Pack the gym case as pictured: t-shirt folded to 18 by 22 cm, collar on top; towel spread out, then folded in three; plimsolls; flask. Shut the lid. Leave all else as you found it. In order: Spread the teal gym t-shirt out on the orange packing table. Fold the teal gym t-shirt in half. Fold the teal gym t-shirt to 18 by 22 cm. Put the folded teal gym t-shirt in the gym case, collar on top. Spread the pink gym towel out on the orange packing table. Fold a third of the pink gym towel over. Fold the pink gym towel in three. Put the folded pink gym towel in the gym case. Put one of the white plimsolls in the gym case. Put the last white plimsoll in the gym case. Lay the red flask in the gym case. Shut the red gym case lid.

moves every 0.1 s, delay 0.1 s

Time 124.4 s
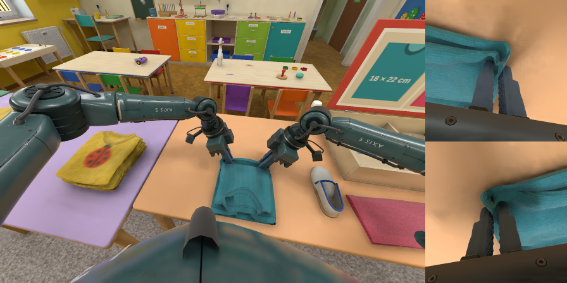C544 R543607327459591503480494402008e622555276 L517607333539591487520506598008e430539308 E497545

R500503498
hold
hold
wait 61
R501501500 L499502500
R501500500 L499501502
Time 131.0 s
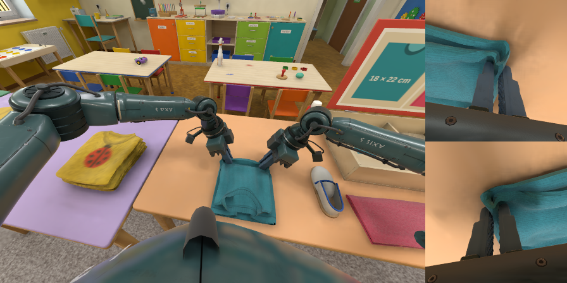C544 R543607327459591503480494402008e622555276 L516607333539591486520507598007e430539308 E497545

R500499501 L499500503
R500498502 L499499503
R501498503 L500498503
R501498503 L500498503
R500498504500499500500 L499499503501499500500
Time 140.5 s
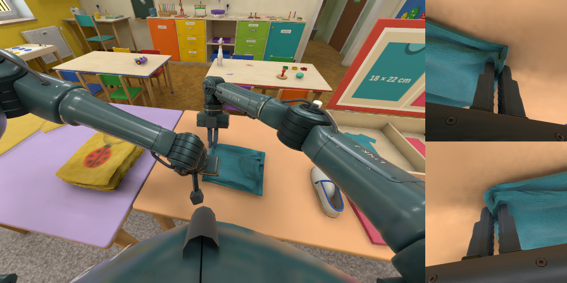C544 R501606347498591458598494482007e550552312 L495606321513591540402507518006e421523304 E497545

R492500502 L496501499
R494500501500500500510 L496500501499500501511
R495499501 L496500502
R496499501500500500511 L496499502500500500511
R497499501 L495499502
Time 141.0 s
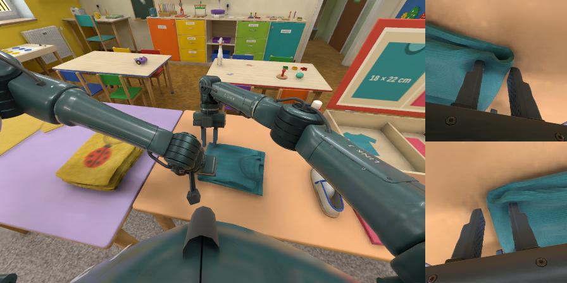C544 R498605348498591458598494481033e545551311 L493606321512591539402506518033e419523303 E497545

R498499500500499500506 L496498501500500500506
R499497500501500500500 L496497501499501500500e497493497
R500495500 L496494501499502501500e497492497
R502489500502502501500 L496488501499502501500e496491496
R503482499503502501500 L496482501498502502500e494488495
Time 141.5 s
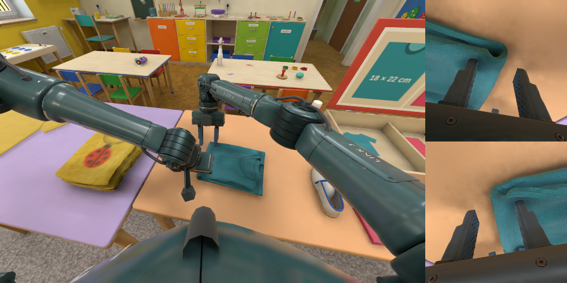C544 R497604348498591459598494481044e545550311 L491604322513592538402505519044e417520302 E497545

R505479499503502501500 L496479501497502502500e494484493
R506479499503502500500 L495479501497503502500
R506482498503505500500 L494483502498505502500
R505487498503508499500 L494489503498508503500
R506491498502513497500 L494493503498513504500
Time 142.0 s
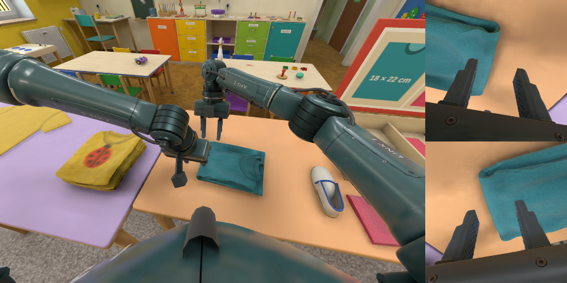C544 R500593347495594466596496474044e555546313 L488594323512594533403503526044e413513298 E497545

R506493497502516496500 L493494503498516505500
R506494496502517496500 L492495503498517505500
R506494496502517496500 L492496504498517505500
R507494496503517496500 L491496505498517504500e493497495
R507494495503517496500 L490496505499518504500
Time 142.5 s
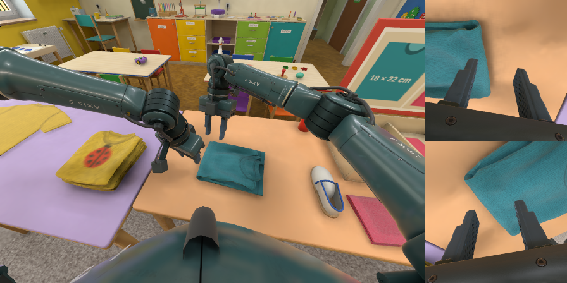C544 R504589345493596472584491446044e564546313 L484591324512596526416496553044e409512296 E497545

R507495494502517497500 L489496505499517505500
R507496494502517497500 L489497506498517505500
R508496494502516496500 L489497507498517505500
R507496493503516496500 L488497507498516505500
R508497492503516496500 L487497507498516505500
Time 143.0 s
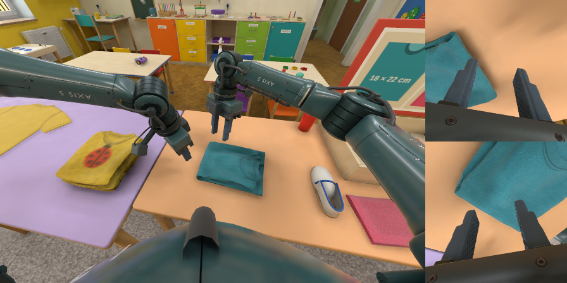C544 R508587342492597478562488422044e573545312 L478589328511597520438491578044e405512293 E497545

R508497491503515496500 L487498508497516504500
R508498492503514496500 L487498508497515504500
R508498492504514496500 L487498508497515505500
R509498491504514496500 L486499509497515505500
R509498491503514496500 L485499509498515504500e499500499
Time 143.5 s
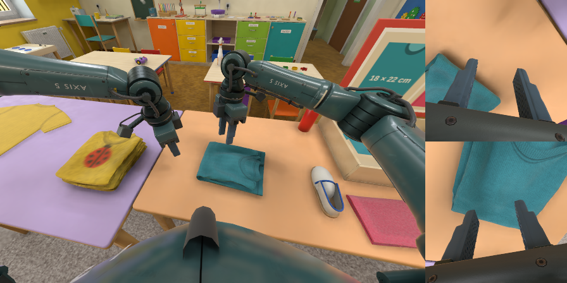C544 R512585338493599486535489407044e580544310 L471588332507599513464490593044e402514292 E497545

R509499491502515496500 L485500509498515504500
R510499491502515496500 L485499509498515504500
R510499491502514497500 L485500509498515505500
R509499491502513497500 L485500509499513504500
R506500494501509498500 L491500506500508502500
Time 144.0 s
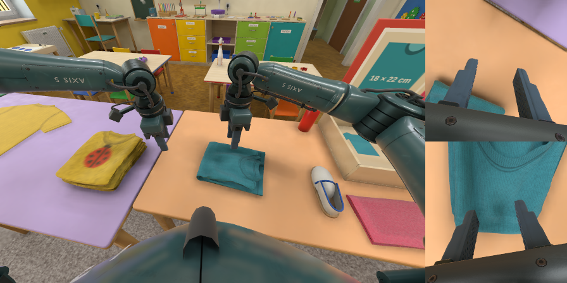C544 R517585333497600491508492401044e586543308 L462588337502600508492492599044e401515292 E497545

L497500502500503501500
hold
L500500500
B500500499
B500499489
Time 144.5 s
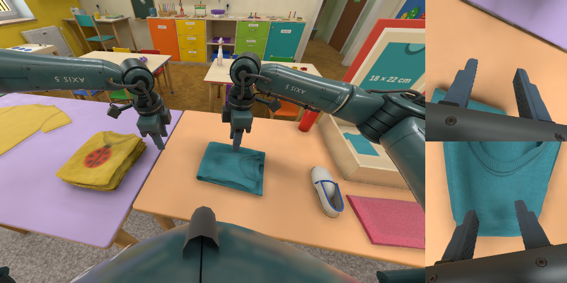C544 R518585332498600492503492400044e588543307 L461588338502600508497492600044e400515292 E497545

B500498473
B500497456
B500497444
B500496440
B499496445
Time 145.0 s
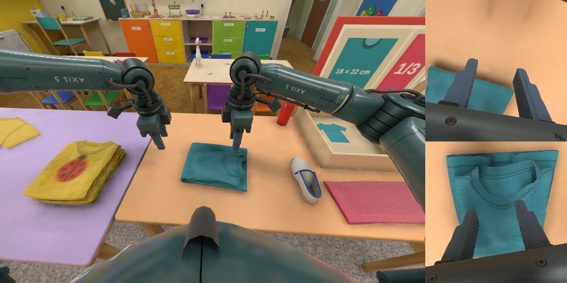C544 R518585332498600492503492400044e586543309 L461588338502600508497492600044e398515289 E497545

B499497457
B500499473
hold
hold
hold
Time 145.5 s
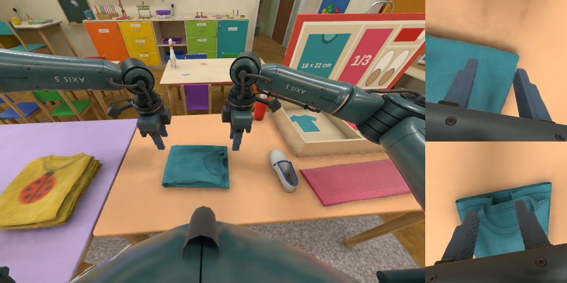C544 R518585332498600492503492400044e588543307 L461588338501600508497492600044e401515292 E497545

hold
hold
R499500497501503500500 L496500500499503500500
R498500493502507500500 L491500501498507500500
R498500491502508501500 L489500501498508499500
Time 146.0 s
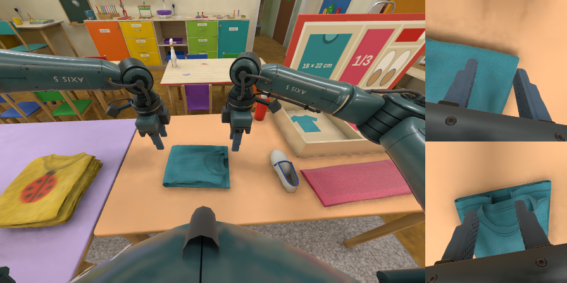C544 R518585331498600493500493400044e588543307 L460588338502600507500493600044e400515291 E497545

R497500492502508501500 L490500501498508499500
R497500492502509500500 L491500501497509500500
R496500491503509500500 L490500501497509500500
R495500491503509500500 L490500501497509500500
R494500491503510500500 L491500501497510500500
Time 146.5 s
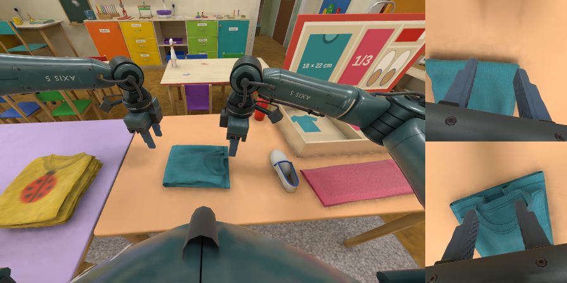C544 R516585326496600499483498401044e590544307 L454588338503600502516498599044e397517290 E497545

R493500490503511501500 L491500501497511500500
R492500490503512501500 L491499501497512499500
R490500490503512500500 L492499502497512499500
R489500491503512500500 L493500502496512500500
R488500491504513501500 L494501501496513500500
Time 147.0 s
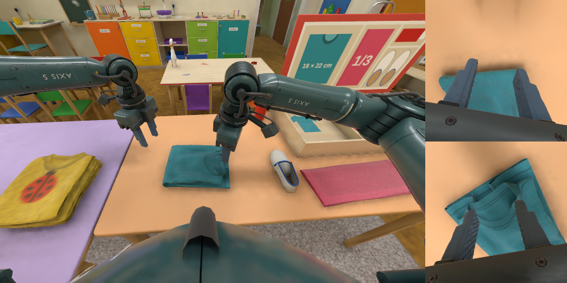C544 R512585321496600505463504407044e588544307 L449587339504600495537503593044e395519289 E497545

R488500492504514501500 L495500502496514500500
R486500493504514500500 L495499502496514500500
R484500494504514500500 L496500502496515499500
R483499495504515501500 L497500501496515499500e506500505
R484500496504515501500 L498500501496515499500
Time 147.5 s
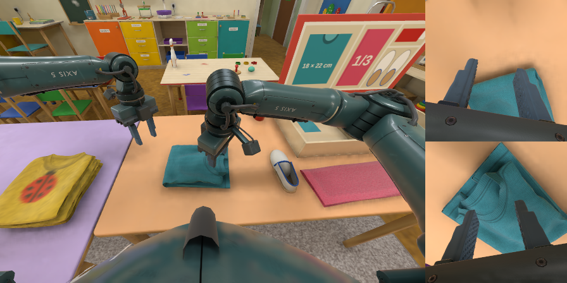C544 R504585317498599514440510421044e581543310 L447587340502599486561510579044e397521291 E497545

R483501498504516502500 L500500502496515497500
R480502498505516503500 L502502501496516495500
R479503498505516504500e481493504 L505503501496516494500
R478504499505516504500e480486504 L507503501496516494500
R477505499505515503500 L508504502496516494500
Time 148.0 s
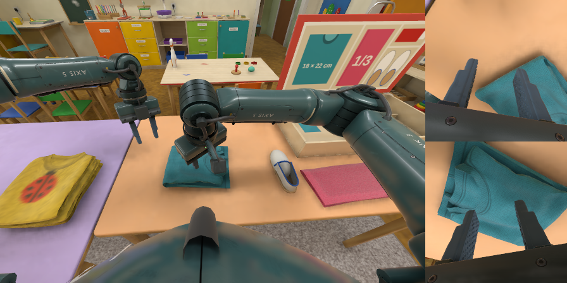C544 R494586316499597523419513443044e570542313 L448588340504597477582510557044e400523294 E497545

R477507499505514503500 L509506502496515494500
R477508499505514504500 L511506502497514495500
R477508499505513504500 L512506502497514495500
R477508500504512503500 L512506502497513495500e513503508
R478508500504512503500 L512507501497512495500
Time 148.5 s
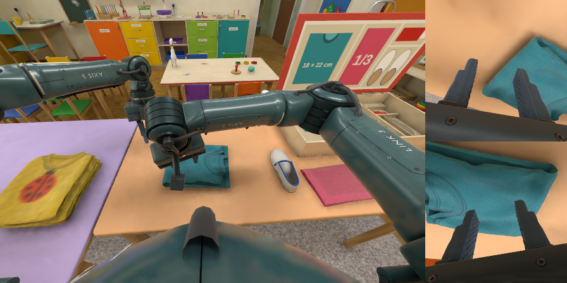C544 R481589316501595532406512468044e556541314 L453590341507595469595503532044e405527298 E497545

R479508499504511503500 L512506501497511496500
R479508500504510502500 L512506501497510496500
R480507501503509502500 L512506502497510496500
R481507500503509503500 L511506501498510496500
R482507500503509503500 L512505501498509496500
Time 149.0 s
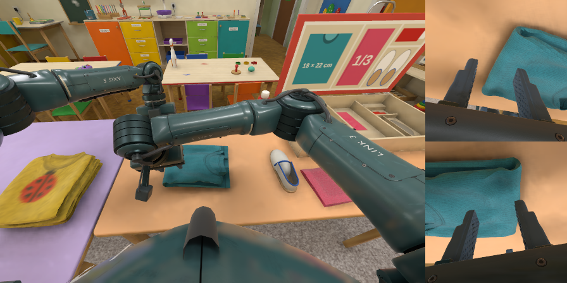C544 R470594316504592538401509488044e543543312 L460594342507592462599497512044e413531302 E497545

R483506501503508502500 L511505501498508497500
R489504501502505501500 L507503501499505498500
R496501500
hold
hold
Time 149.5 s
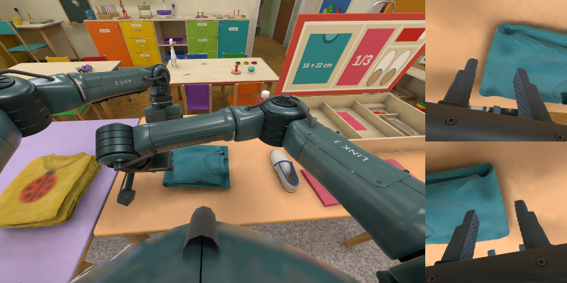C544 R464596316506591541400507498044e535545310 L464596342507591460600493502044e417533304 E497545

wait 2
R500501500 L500501500
R501503500 L500503500
R502507500 L501507500
R502510499 L502510500
R503513499 L503513500
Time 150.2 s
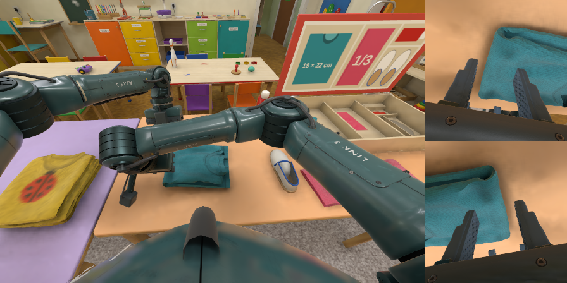C544 R465598316505591541400507498044e535546310 L464598342507591460600493502044e418534304 E497545

R503514499 L503514500
R503513500 L503514500500501500500
R503511500 L503512500
R502507500 L502508501
R501504500 L501504500
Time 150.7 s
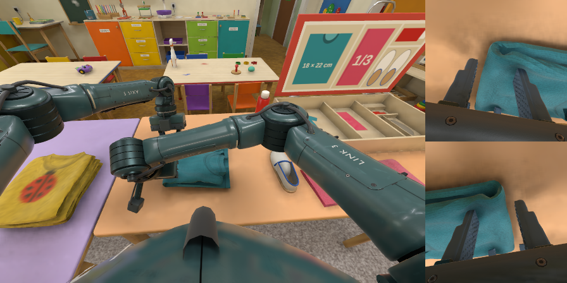C544 R466604316505591541400507498044e537549310 L465605342507591459600493501044e419538305 E497545

R501502500 L500502500
hold
hold
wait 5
R500502500 L500501500
R500503500
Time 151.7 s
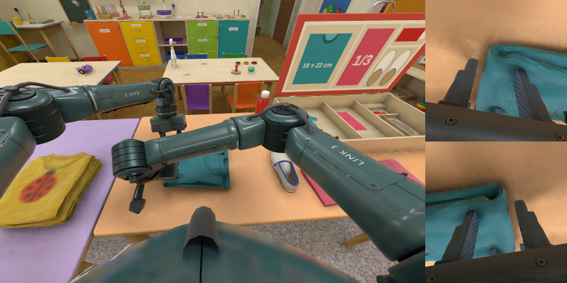C544 R466605316505591541400507498044e537550310 L465605343507591460600493502044e420538305 E497545

R500503500 L500502500
R500503500 L501502500
R500503500
R500503500 L500501500
R500503500 L500502500
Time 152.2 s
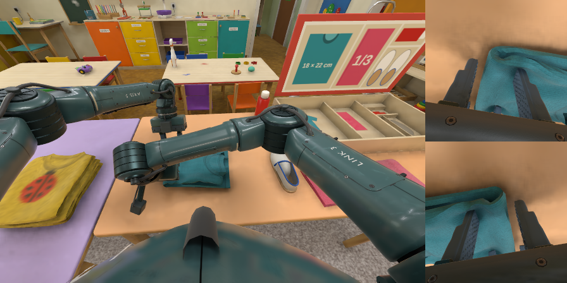C544 R466607316505591541400507498044e537550310 L466606343507591460600493502044e420539305 E497545

hold
L500501500
R501502500499501500494 L500501500500500500494
R502502500 L501502500
R502502500500500501493 L502502500499500500494
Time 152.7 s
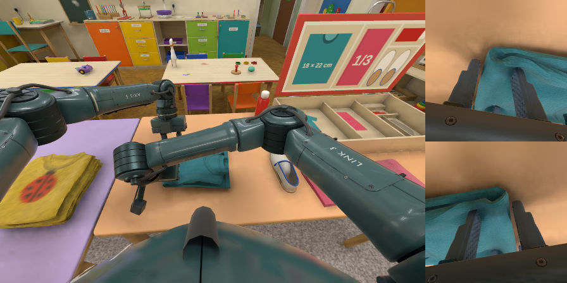C544 R467607316506591541400507498038e537551310 L466607343507591460600493502038e420539305 E497545

R503502500 L503501500
R503502500500500500493 L503501500500500501493
R503503500 L503502500
R502503500499500500494 L503502500500500500493
R503502500 L503502500
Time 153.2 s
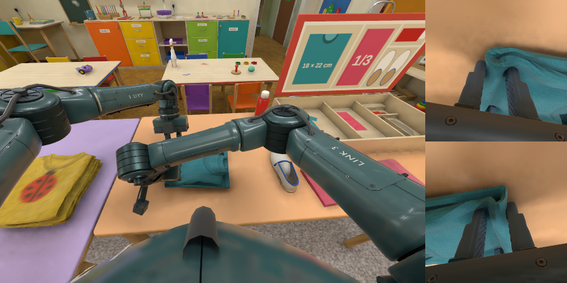C544 R468607316506591541400507498021e538551310 L467607343507591459600493502021e422539306 E497545

R503503500500500501492 L502502501500500500494
R503503500 L503502500
R503503500499500500493 L503503500500500500493
R504503500499500500493 L504503500500500500493
R505503500 L504502501
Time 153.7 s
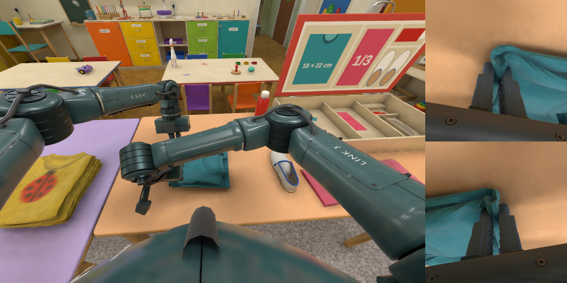C544 R469607316506591541400507498008e540551310 L469607343507591459600493502008e423540306 E497545

hold
R502502501 L501503500
hold
R501503500 L500502500
R501503500
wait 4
R501501500499500499500 L501500500
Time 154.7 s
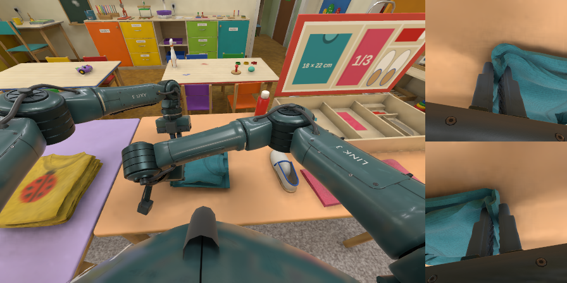C544 R470607316505591541400506498008e541551311 L470607343507591459600493502008e423540306 E497545

R502499501499500498500 L501498500500500499500
R502497501 L502496500
R502495500500500498500 L502495500501500499500
R502494500 L502493500501500499500
R502493500500500499500 L502493500500500498500
